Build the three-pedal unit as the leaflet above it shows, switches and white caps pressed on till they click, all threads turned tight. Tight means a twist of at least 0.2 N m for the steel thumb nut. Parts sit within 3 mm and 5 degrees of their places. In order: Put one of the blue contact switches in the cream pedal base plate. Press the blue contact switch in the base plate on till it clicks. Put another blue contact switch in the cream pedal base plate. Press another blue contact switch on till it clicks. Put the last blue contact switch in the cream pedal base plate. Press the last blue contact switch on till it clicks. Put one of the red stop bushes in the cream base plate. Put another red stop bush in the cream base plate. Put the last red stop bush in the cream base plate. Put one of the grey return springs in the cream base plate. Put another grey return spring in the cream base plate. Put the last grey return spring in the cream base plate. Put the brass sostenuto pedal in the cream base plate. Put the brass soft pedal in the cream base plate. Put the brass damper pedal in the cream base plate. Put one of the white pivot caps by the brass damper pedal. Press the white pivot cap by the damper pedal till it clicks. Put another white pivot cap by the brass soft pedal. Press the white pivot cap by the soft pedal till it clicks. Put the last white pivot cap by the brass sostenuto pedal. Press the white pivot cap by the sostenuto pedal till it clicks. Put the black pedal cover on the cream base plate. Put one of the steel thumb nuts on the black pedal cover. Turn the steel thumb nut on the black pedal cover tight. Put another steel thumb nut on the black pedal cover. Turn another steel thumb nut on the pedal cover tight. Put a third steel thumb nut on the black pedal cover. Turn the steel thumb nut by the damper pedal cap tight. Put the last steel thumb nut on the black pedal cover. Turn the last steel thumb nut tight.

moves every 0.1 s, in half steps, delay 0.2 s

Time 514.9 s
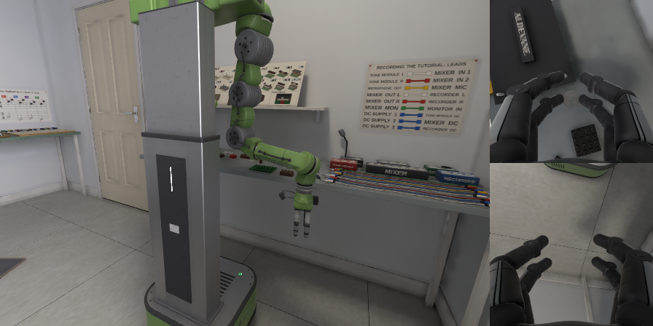C514 R556615445500600500523500597060t518462647i518538647m482538647r482462647e496534490 L418551637459582539569500573018t519517647i518483646m482482647r482519647e423515539

L480522509
L494522502
L499516498
L501508497r500489496
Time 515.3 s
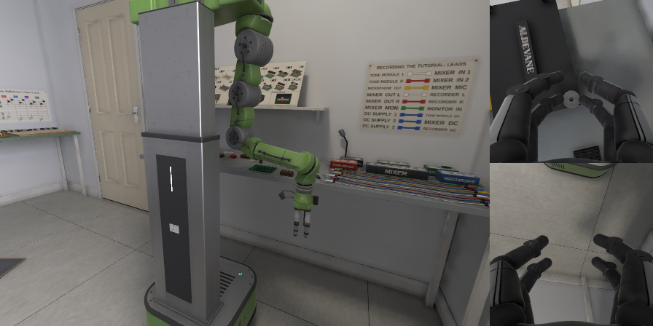C514 R556615445500600500523500597060t518462647i518538647m482538647r482462647e496534490 L410555641457582537566500575018t519517647i518483646m482482647r482519647e423515543

hold
L500500500
hold
Lr500489496
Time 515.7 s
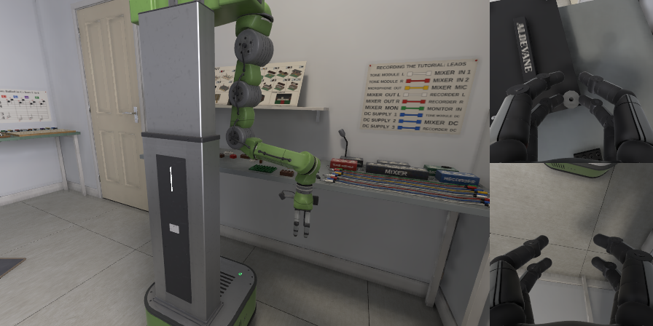C514 R556615445500600500523500597060t518462647i518538647m482538647r482462647e496534490 L410556641457582538566500575018t519517647i518483646m482482647r482518647e422516543

hold
L499500498
L499502498
L499504498r500489496
L499504498m500511496
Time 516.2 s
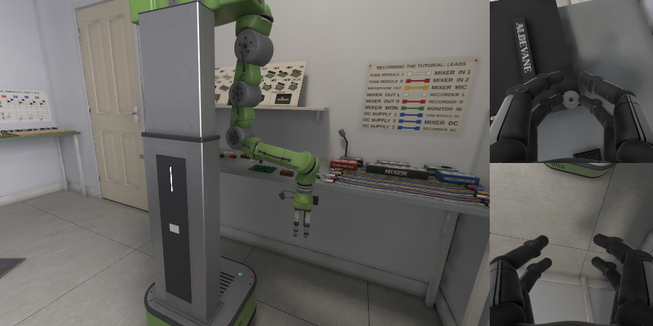C514 R556615445500600500523500597060t518462647i518538647m482538647r482462647e496534490 L410556641457582538566500575018t519517647i518483646m482482647r482518647e423516543

L500504500
L500506500r500488496
L499506498
L499506498m500512496
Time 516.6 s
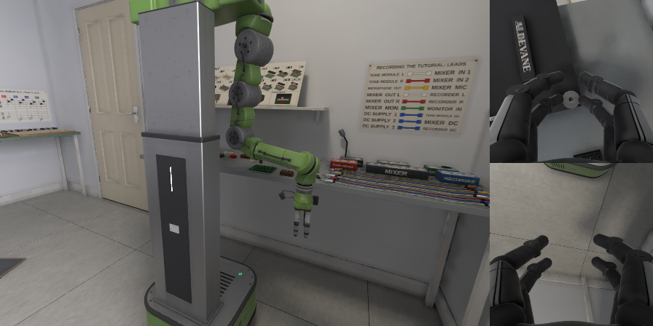C514 R556615445500600500523500597060t518462647i518538647m482538647r482462647e496534490 L410558641457582538566500575018t519517647i518483646m482482647r482518646e423517543

L499508498
L499510498
L499508498
hold
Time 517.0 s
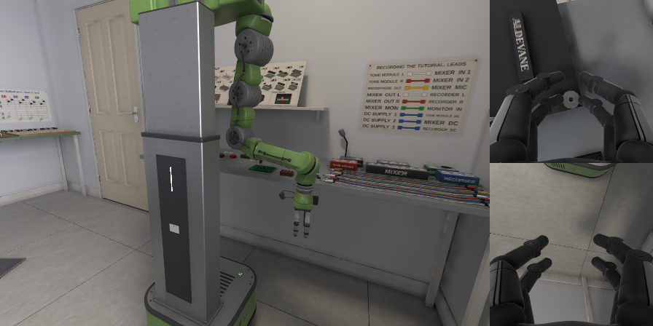C514 R556615445500600500523500597060t518462647i518538647m482538647r482462647e496534490 L410559641457582538566500575018t519517647i518483646m482482647r482518646e422517542

hold
Lm500512496
hold
L501500497m500513496
L502502496r500487496
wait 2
Lt500503500i500497500m500510496r500489496
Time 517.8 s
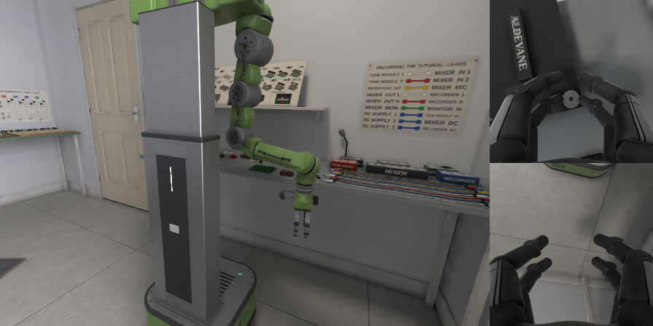C514 R556615445500600500523500597060t518462647i518538647m482538647r482462647e496534490 L410560641457582538566500575018t519517647i518483646m482482647r482518647e422517542

Lt500508500i500492500m500504497r500495497
Lm500503497r500496497
L501500497m500502498r500498498
Lm500501498r500498498
Lm500500499r500499499
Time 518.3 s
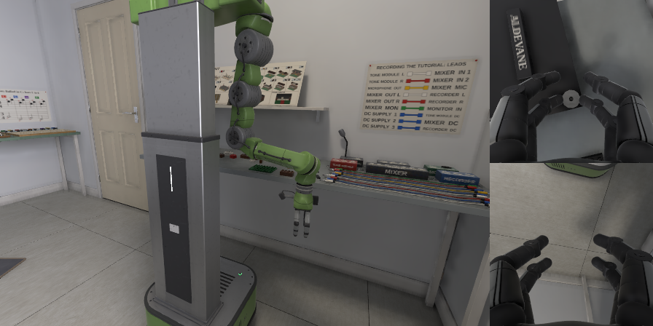C514 R556615445500600500523500597060t518462647i518538647m482538647r482462647e496534490 L410561641457582538566500575032t519524647i518476646m482481645r482519646e422517542

L501498497499498498500m500499499r500500499
L502498496494486492500m500498500r500501500
L504500495488474482500m500497501r500502500
L504502495484464472500m500496502r500503501
L507502496482456466500m500496502r500504501
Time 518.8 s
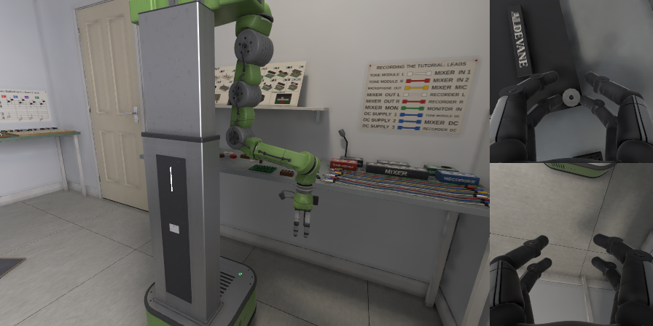C514 R556615445500600500523500597060t518462647i518538647m482538647r482462647e496534490 L410561641457584534563500578034t519525647i518475646m482480644r482520645e423517544

L509502496481452462500
L509504496484452458500r500502501
L511504498488452457500
L512504499494454458500
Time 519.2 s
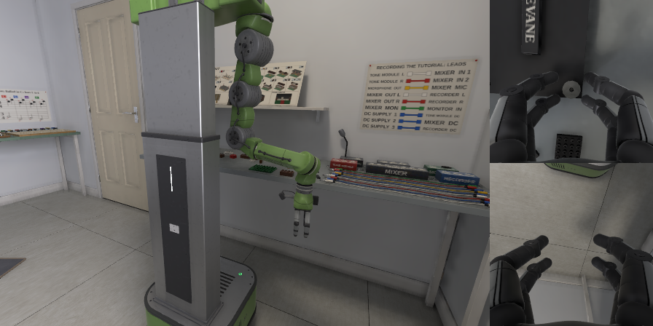C514 R556615445500600500523500597060t518462647i518538647m482538647r482462647e496534490 L412562639471595512536499593034t519525647i518475646m482476646r482524646e422512556

L510502500497460463500
L507500500499466470500t500498500i500501500m500502500r500498500
L503498501501478480500t500495500i500504500m500505500r500495500
L500498500r500495500
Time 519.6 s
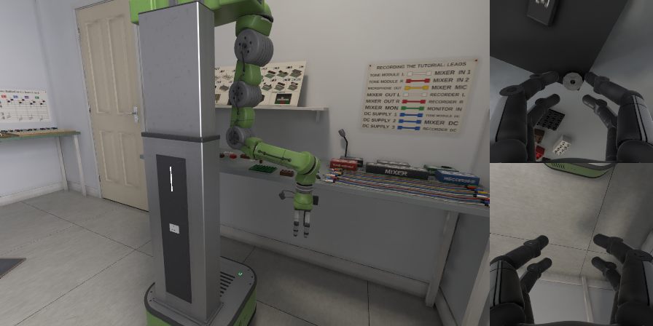C514 R556615445500600500523500597060t518462647i518538647m482538647r482462647e496534490 L416563639499600500503500600034t519525647i518475646m482475647r482525647e418510562

Lt500495500i500504500m500505500r500495500
Lt499500500i500504500m500504500r500496500
L501498497t500501500i500504500
Lt500493498i500507498m500508497r500492497
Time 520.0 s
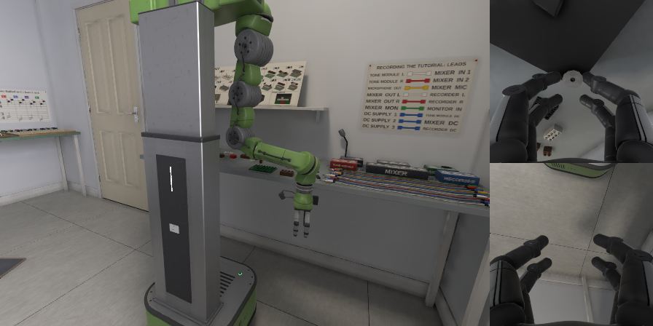C514 R556615445500600500523500597060t518462647i518538647m482538647r482462647e496534490 L416563639508600501494500600026t519521647i518479646m482480647r482520647e416511563

Lt500483494i500519492m500520491r500480491
Lt500474488i500530484m500531483r500469483
Li500530484m500524486r500475486
Lt500478491i500527488m500516492r500484492
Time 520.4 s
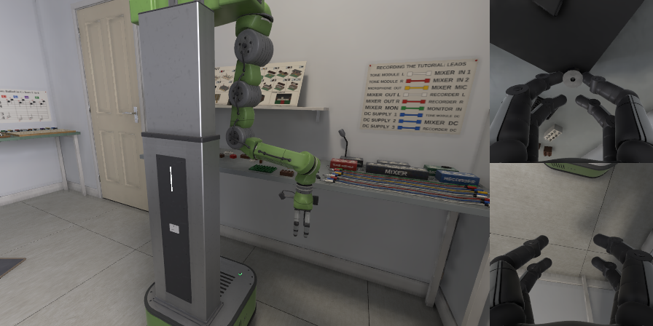C514 R556615446500600500523500597060t518462647i518538647m482538647r482462647e496534490 L416563639508600501494500600020t518519647i518483646m482490644r482511644e417511563

Lt500481493i500523490m500513495r500487495
Lt500483493i500521491m500511495r500489495
Lt500485494i500519492m500508496r500492496
Lt500488495i500514495m500504498r500496498
L501498497500502500500t500491497i500509497m500500501r500500501
L501498494500526500500t500492498i500507498m500498501r500502501
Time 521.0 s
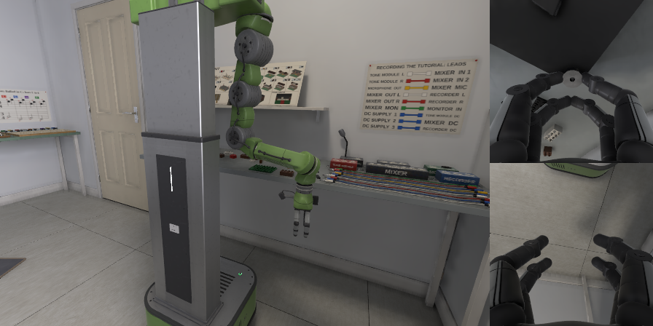C514 R556615446500600500523500597060t518462647i518538647m482538647r482462647e496534490 L416563640508600501494500600019t518518646i518483645m482494642r482506642e417511563

L500498490500556500500t500493498i500507498
L498498487500582500500t500494498i500506498m500498500r500502500
L497498485501596502500t500495498i500504499m500496501r500504501
L494498485501602502500t500496499i500503499m500495502r500505502
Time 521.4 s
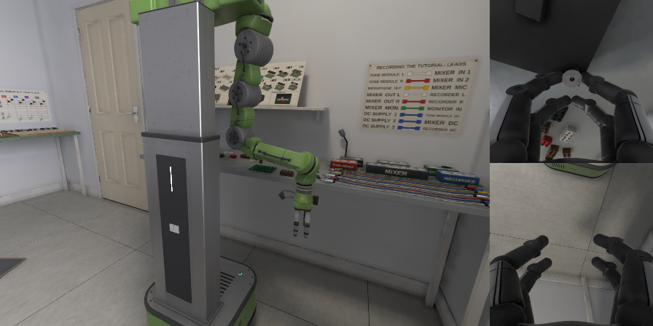C514 R556615445500600500523500597060t518462647i518538647m482538647r482462647e496534490 L416563638508600499522500598021t519519647i518482646m482492643r482508643e417510563

L493498486500604500500i500505499m500497501r500503501
L489498488500604500500t500493498i500509497m500502499r500498499
L488498489500604500500i500510497m500504499r500496499
L486498493500604500500i500509497
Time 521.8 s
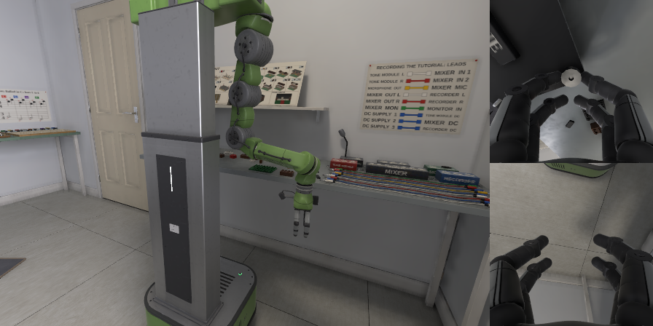C514 R556615446500600500523500597060t518462647i518538647m482538647r482462647e496534490 L415563636504600494583500556022t519518647i518481646m482488645r482512645e417506562

L485498496500602500500t499496499i500507498m500501500r500499500
L488498496500592500500t500499499i500503499m500499500r500501500
L490498500500574500500t500501500i500499500m500498500r500502500
L499498498500516500500t500502500m500497500r500503500
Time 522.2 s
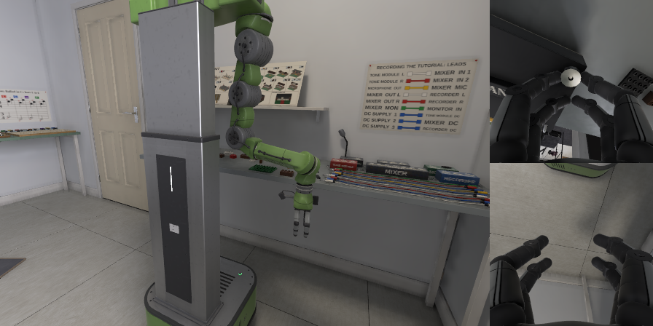C514 R556615446500600500523500597060t518462647i518538647m482538647r482462647e496534490 L411563635499600493599500484021t519518647i518480646m482492644r482508644e417502562

L508498497500456500500t500502500i500499500m500496500r500504500
L513498498500414500500t500503500i500499500m500496501r500504501
L514498500500394500500t500505500i500496500m500492501r500508501
L516500502500388500500t500505500i500494500m500490502r500510502
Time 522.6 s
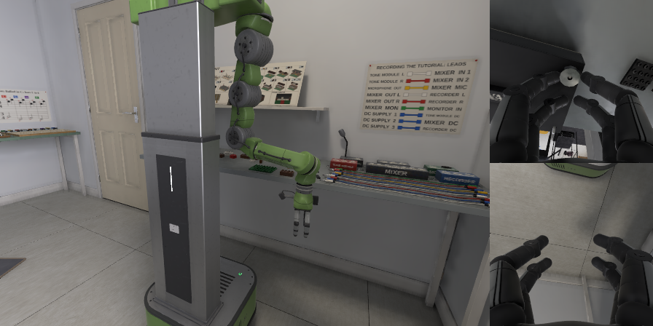C514 R556615445500600500523500597060t518462647i518538647m482538647r482462647e496534490 L412563635499600493599500486026t519520647i518478647m482488644r482512644e417502562

L515500504500388500500i500495500m500491502r500509502
L511498509500386500500i500499500m500493502r500507502
L511498512500386500500i500502500m500496501r500504501
L506498513500386500500
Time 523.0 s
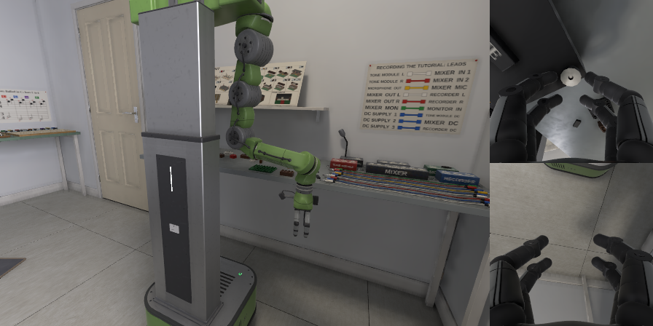C514 R556615445500600500523500597060t518462647i518538647m482538647r482462647e496534490 L415563636505600494577500564036t519525647i518473647m482479646r482522646e417506562

L503498515500386500500e500512500
L500500514500386500500m500499500r500501500
L497498514500386500500
L493498514500386500500
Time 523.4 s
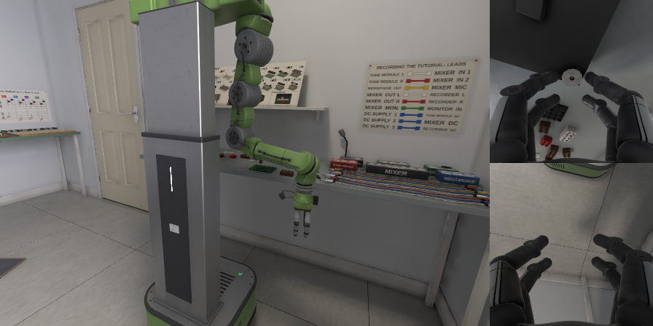C514 R556615446500600500523500597060t518462647i518538647m482538647r482462647e496534490 L417563639507600499503500600034t519525647i518475647m482476647r482524647e417510563

L489500512500386500500
L487498509500388500500
L485498506500386500500
L485498503500386500500
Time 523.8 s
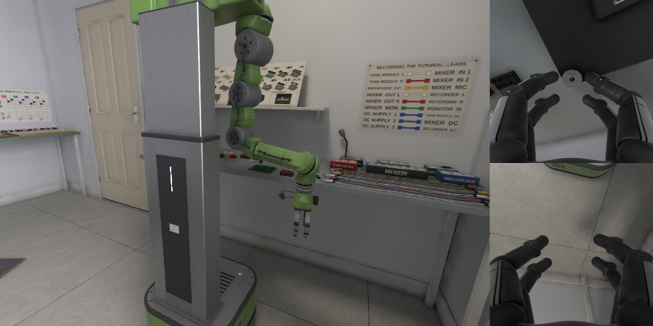C514 R556615445500600500523500597060t518462647i518538647m482538647r482462647e496534490 L415563643505600505427501569034t519525647i518475647m482475647r482525647e417513564

L484500501500386500500
L483500497500386500500
L483498492500388500500
L485498488498388501500
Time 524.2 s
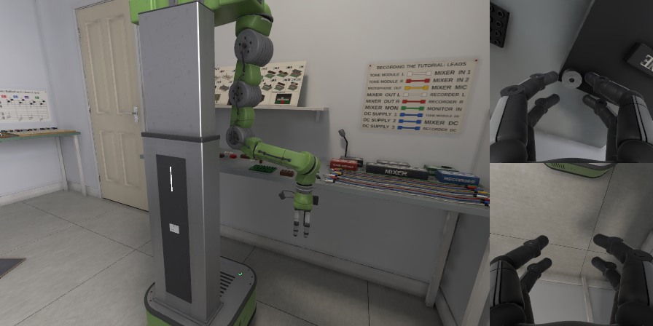C514 R556615445500600500523500597060t518462647i518538647m482538647r482462647e496534490 L412563644500600507400501491034t519525647i518475647m482475647r482525647e416516564

L488498486498386501500
L491498487500386500500
L493500483500386500500
L497500481500386500500
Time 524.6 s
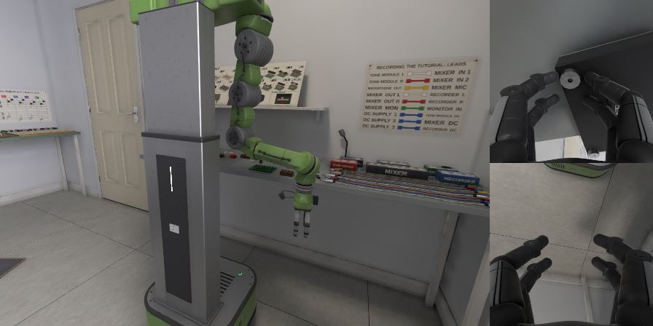C514 R556615445500600500523500597060t518462647i518538647m482538647r482462647e496534490 L409563642495600504432500427034t519525647i518475647m482475647r482525647e416518564

L499498481500388500500
L503498483500388500500
L506498484500388500500t500498500i500503500m500502500r500498500
L508498487500400500500t500495500i500505500m500505500r500495500
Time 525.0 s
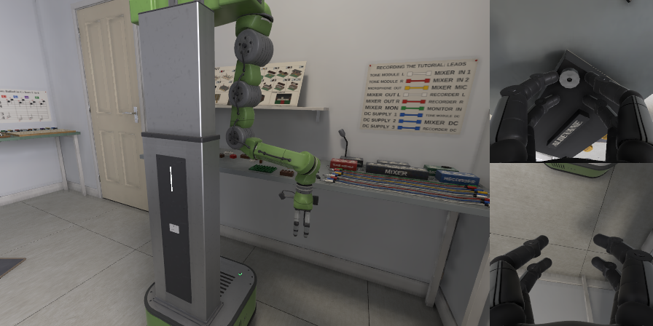C514 R556615445500600500523500597060t518462647i518538647m482538647r482462647e496534490 L408563638494600499520500402034t519525647i518475647m482475647r482525647e417519564

L508498490500416500500i500505500m500505500r500495500
L506500491500448500500t500495500i500505500m500505500r500495500
Lt500498499i500504499m500503499r500497499
Lt500490496i500517493m500515494r500485494
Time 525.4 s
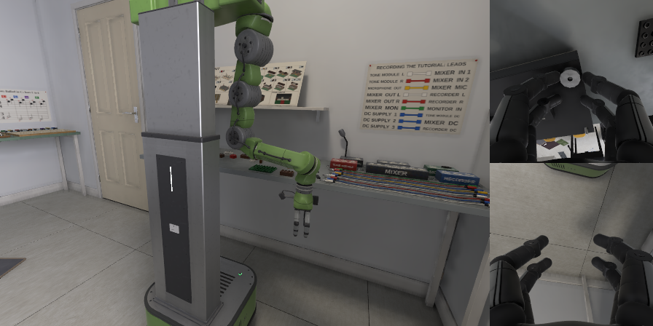C514 R556615446500600500523500597060t518462647i518538647m482538647r482462647e496534490 L409563636496600495578500437027t519521647i518478647m482479647r482521647e417521564

Lt500481491i500531485m500527486r500472486
L501498497499504498500t500475487i500540477m500534480r500466480
L497496502499530498500t499477488i500538479m500522487r500478487
L492494506500562500500t499478490i500537481m500520490r500480490
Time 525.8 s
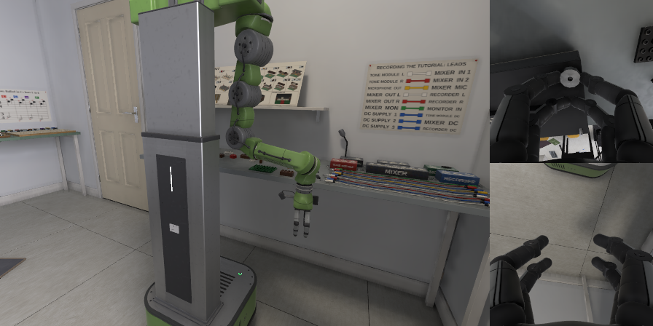C514 R556615446500600500523500597060t518462647i518538647m482538647r482462647e496534490 L409563635496600495580500440020t519516645i518480646m482494640r482505640e417521564

L490494510500590500500t499479491i500535483m500518491r500482491
L492494513500606500500t500480491i500533484m500517492r500483492
L496496515502614499500t500481492i500530486m500515493r500485493
Re499500498 L498496516502614499500t500484493i500526488m500511494r500489494e499488496
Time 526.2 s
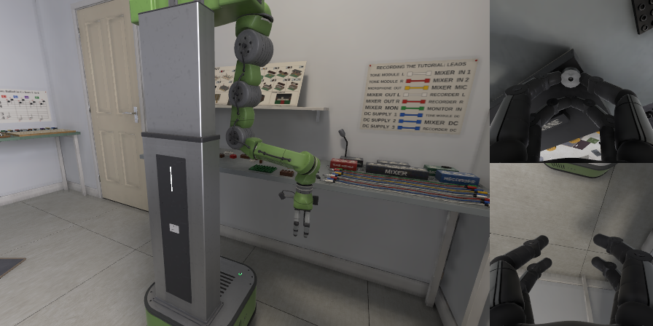C514 R556615446500600500523500597060t518462647i518538647m482538647r482462647e496534490 L408563637494600496541499409019t518516645i518482646m482495641r482505641e416520565

L500496514502614499500t500486494i500523491m500508496r500492496
L505496514502614499500t500488496i500519493m500505498r500495498
L508496512502614499500t500489496i500518493m500504498r500496498
L511496509500614500500t500490497i500516494m500503499r500498499
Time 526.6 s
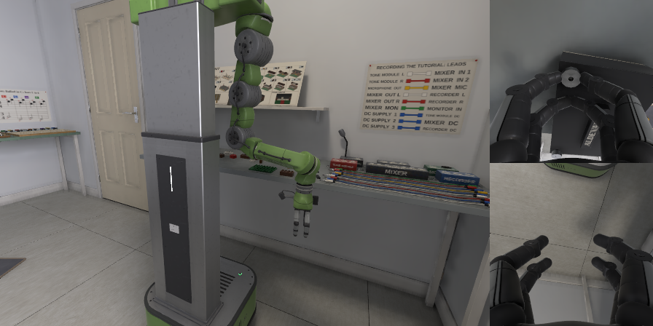C514 R556615445500600500523500597060t518462647i518538647m482538647r482462647e496534490 L408563641494600502458500409019t518517646i518481646m482494642r482506642e416518565

L513496508500614500500t500492497i500514495m500501500r500499500
L515496504502614499500t500493498i500512496m500499501r500501501
L516496502502612499500t500494498i499510497m500497501r500502501
L515496497500612500500t500495498i499508497m500496501r500504501
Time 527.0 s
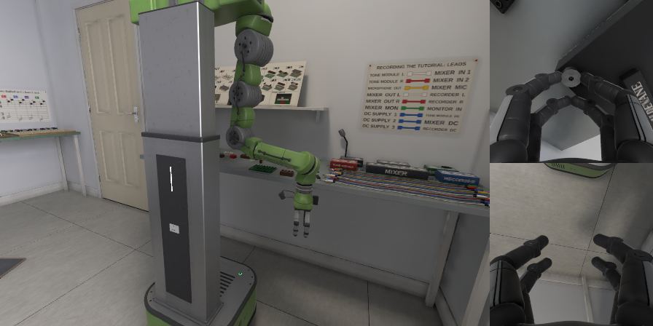C514 R556615446500600500523500597060t518462647i518538647m482538647r482462647e496534490 L410563644498600506404500471020t519517646i518481647m482493643r482507643e416516565

L515498494500614500500t500497499i499506498m500495502r500505502
L516498492499614498500m500495502r500505502
L514498488499614498500t500495498i499508497m500499500r500501500
L510498486502614499500i499509497m500502499r500499499
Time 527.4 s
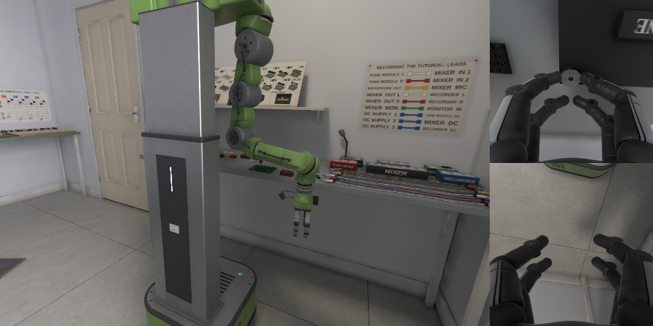C514 R556615445500600500523500597060t518462647i518538647m482538647r482462647e496534490 L414563643504600506414500552021t519518646i518480647m482489644r482511644e417514564

L508498483502614499500t500494498i499510497r500497499
L505498482500614500500t500492497i499512496m500505498r500496498
L500498483500614500500t500491497i499514496m500505498r500494498
Re499500498 L498498482500614500500i499513496r500496499e501474497
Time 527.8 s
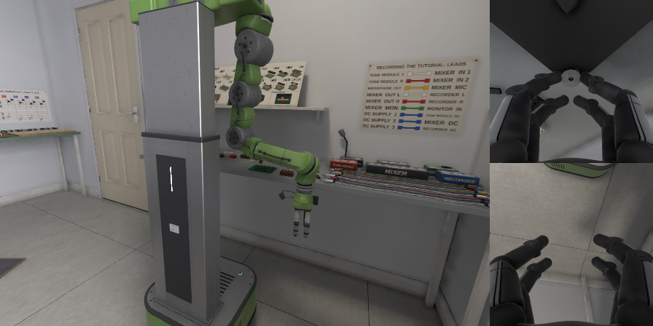C514 R556615445500600500523500597060t518462647i518538647m482538647r482462647e496534490 L416563640507600501482500598021t519518646i518481647m482490644r482510644e416512564

L495498482500614500500t500493497i499512496m500501500r500499500
L490498482500614500500t500494498i499510497m500498501r500502501
L488498486502614499500t500496498i499508497m500496501r500504501
L485498488501614497500i499506498m500496502r500505502
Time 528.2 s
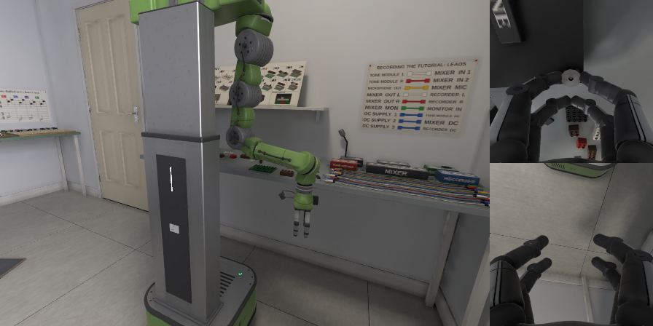C514 R556615445500600500523500597060t518462647i518538647m482538647r482462647e496534490 L416563637505600495562500579020t519517646i518481647m482492643r482507643e417507563

L484498491500614500500t499496499m500496501r500504501
L482498495500612500500m500499500r500501500
L484498498500602500500t500498499i500502499m500501499r500498499
L487498499500582500500t501500499i500499500r500498499
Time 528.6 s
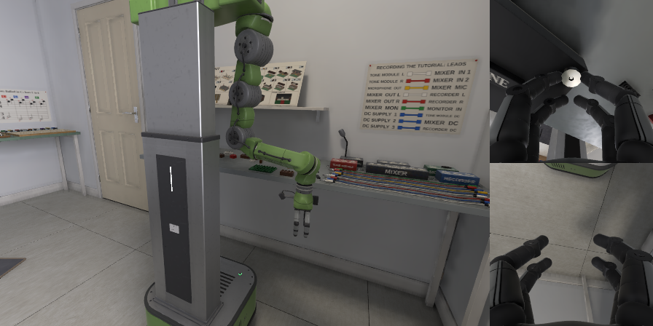C514 R556615445500600500523500597060t518462647i518538647m482538647r482462647e496534490 L412563635501600493600500507021t519518646i518481647m482488644r482512645e417503563

L496498498500522500500t501501500m500500499r500500499
L507498496500458500500t500502500i500498500m500498500r500502500
L513498498500414500500t500502500i500498500m500497500r500503500
L514498500500394500500t500505500i500495500m500493501r500507501
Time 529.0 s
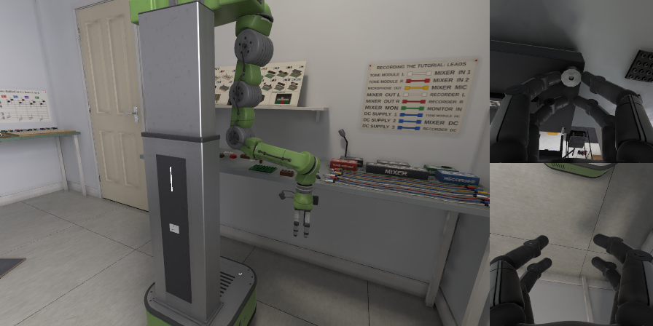C514 R556615445500600500523500597060t518462647i518538647m482538647r482462647e496534490 L411563635498600493596499471024t519519646i518479647m482489643r482510643e417500563

L517498503500388500500m500490502r500510502
L516498506500386500500t499503500m500490502r500510502
L513498508500386500500i500499500m500493502r500508502
L510500510500386500500
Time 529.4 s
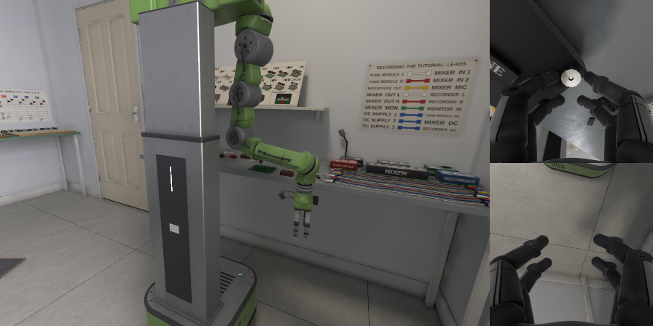C514 R556615445500600500523500597060t518462647i518538647m482538647r482462647e496534490 L414563636504600493589500546033t519524646i518475647m482481645r482518645e417504563

L506500513498386501500m500498501
L503498515498386501500
L500498514501386502500
L497498514501386502500m500499500
